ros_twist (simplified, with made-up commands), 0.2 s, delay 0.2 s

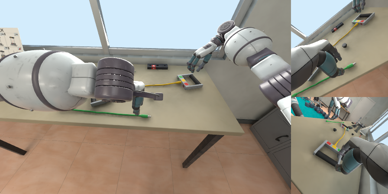R 882 -357 67, -2 12 -99, -24 96 12, 27, tips 21 34 153, 30 81 155, 6 82 155. L 564 20 75, 1 0 -100, -99 13 -1, 34, tips 21 -31 153, 30 -85 155, 6 -85 154. Base. Camera 257 -3 440, 71 -2 -71, -3 -100 0

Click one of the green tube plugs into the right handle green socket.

right_twist: {linear: {x: 0.000, y: 0.000, z: 0.000}, angular: {x: 0.00, y: 0.00, z: 0.00}}
right_gripper: {position: 0.044}
right_thumb: {thumb_x: 0.000, thumb_y: -0.032, thumb_z: 0.000}
right_index: {index_x: 0.000, index_y: 0.038, index_z: 0.000}
right_middle: {middle_x: 0.000, middle_y: 0.038, middle_z: 0.000}
left_twist: {linear: {x: -0.011, y: -0.062, z: -0.083}, angular: {x: -0.01, y: -0.01, z: -0.04}}
left_gripper: {position: 0.019}
left_thumb: {thumb_x: 0.003, thumb_y: -0.028, thumb_z: -0.007}
left_index: {index_x: 0.000, index_y: 0.018, index_z: -0.005}
left_middle: {middle_x: 0.000, middle_y: 0.014, middle_z: -0.005}
cmd_vel: {linear: {x: 0.000, y: 0.000}, angular: {z: 0.00}}
